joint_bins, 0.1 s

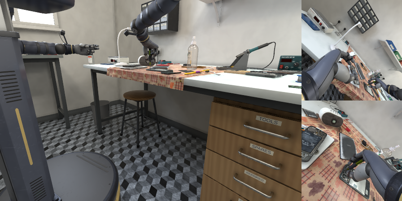R joints 63 43 -95 107 16 -66 90, 555 -160 817, 14 0 -99, 99 -9 14, 18, tips 15 31 124, 25 64 126, 6 63 125, -10 42 58, -22 41 52. L joints -17 27 7 103 120 -36 -3, 470 229 905, 29 -96 0, -96 -29 0, 35, tips 15 -22 124, 24 -72 125, 6 -72 125, -10 -40 66, -22 -39 59. Torso joints 703. Base. Camera -283 -670 856, 82 49 -29, 52 -86 0

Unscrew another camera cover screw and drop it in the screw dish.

125 116 133 120 132 100 147 62 128 128 128 128 127 128 128 128 128 128 127 130 128 128 129 128 128 128 128 128 128 128 92 128 128 128 128 128 128 128 128 128 128 128 128 128 128 128 128 128 128 128
